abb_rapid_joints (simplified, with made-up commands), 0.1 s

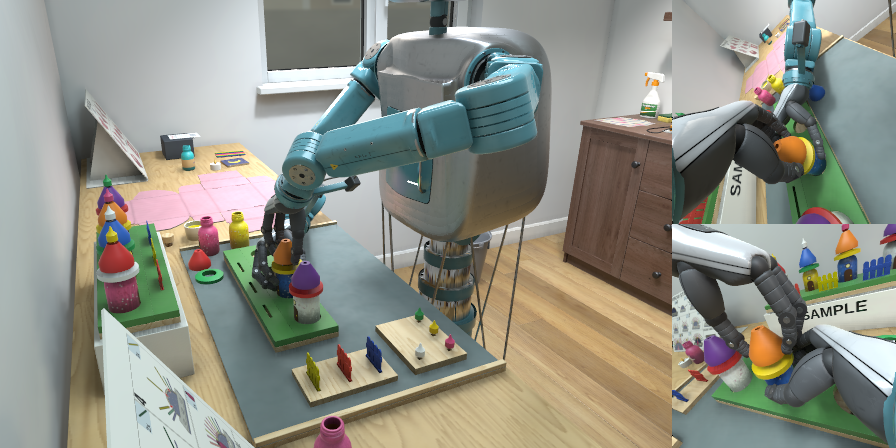R joints 50 8 -77 83 1 -30 117, 493 178 62, 0 86 -50, 100 0 0, 37, tips 15 20 124, 22 72 125, 4 73 125. L joints 100 51 -109 97 115 -43 -46, 493 178 116, 1 1 -100, -21 98 0, 40, tips 15 -17 124, 22 -73 125, 4 -72 125. Torso joints 297. Base. Camera 753 1012 520, -37 -85 -37, -92 40 -1
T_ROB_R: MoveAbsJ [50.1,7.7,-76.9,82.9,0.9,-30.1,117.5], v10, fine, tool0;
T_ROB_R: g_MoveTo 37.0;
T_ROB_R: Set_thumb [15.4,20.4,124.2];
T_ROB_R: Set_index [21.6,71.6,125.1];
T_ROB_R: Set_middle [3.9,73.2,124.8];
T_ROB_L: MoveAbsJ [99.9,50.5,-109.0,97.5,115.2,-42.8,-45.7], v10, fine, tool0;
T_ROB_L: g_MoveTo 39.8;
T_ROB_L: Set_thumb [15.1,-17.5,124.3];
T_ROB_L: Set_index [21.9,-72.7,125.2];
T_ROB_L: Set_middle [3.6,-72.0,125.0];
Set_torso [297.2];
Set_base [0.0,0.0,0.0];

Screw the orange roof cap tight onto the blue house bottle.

T_ROB_R: MoveAbsJ [50.1,7.7,-76.9,82.5,0.9,-29.5,117.5], v20, fine, tool0;
T_ROB_R: g_MoveTo 22.1;
T_ROB_R: Set_thumb [17.9,52.2,114.1];
T_ROB_R: Set_index [20.0,52.7,120.0];
T_ROB_R: Set_middle [4.2,62.5,121.9];
T_ROB_L: MoveAbsJ [95.0,43.9,-102.7,84.3,126.2,-60.8,-75.6], v600, fine, tool0;
T_ROB_L: g_MoveTo 25.2;
T_ROB_L: Set_thumb [16.1,-37.5,120.3];
T_ROB_L: Set_index [21.2,-59.9,122.2];
T_ROB_L: Set_middle [3.9,-64.5,122.9];
Set_torso [298.4];
